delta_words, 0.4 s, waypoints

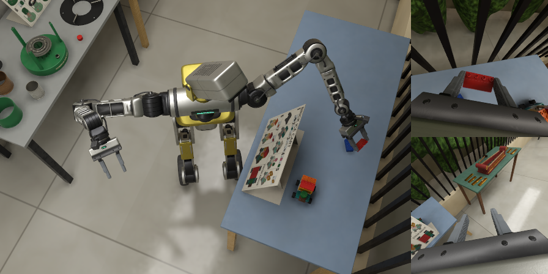R -398 1425 517, 35 57 -74, -90 0 -43, 50. L 630 1706 739, 51 67 -54, -73 0 -68, 62. Base. Camera 1914, -4 91 42, 100 4 0

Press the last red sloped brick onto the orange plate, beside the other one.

R right 0 L left 83 up 3 near 42 cw 26 close 10 B500500500
